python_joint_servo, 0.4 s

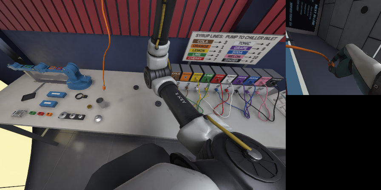R joints 78 8 112 43 -66 -48, 540 -151 731, 98 16 9, -18 72 67, 1, tips 15 36 124, 16 59 125, 7 45 63, -10 43 56, -22 42 51. Torso joints 353. Base. Head -25 48. Camera 79 -37 600, 58 -28 -76, -42 -91 1
arm.servo_j([1.363, 0.135, 1.960, 0.758, -1.154, -0.846])
arm.gripper.move(0.001)
arm.move_thumb(0.015, 0.036, 0.124)
arm.move_index(0.016, 0.059, 0.125)
arm.move_middle(0.007, 0.045, 0.063)
arm.move_ring(-0.010, 0.043, 0.056)
arm.move_little(-0.022, 0.042, 0.051)
torso.move(0.353)
base.move(0.000, 0.000, 0.000)
head.move(-0.436, 0.838)

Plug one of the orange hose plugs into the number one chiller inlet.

arm.servo_j([1.374, 0.139, 2.025, 0.817, -1.171, -0.863])
arm.move_thumb(0.021, 0.069, 0.108)
arm.move_index(0.023, 0.027, 0.108)
arm.move_ring(-0.010, 0.043, 0.055)
base.move(0.000, 0.000, 0.001)
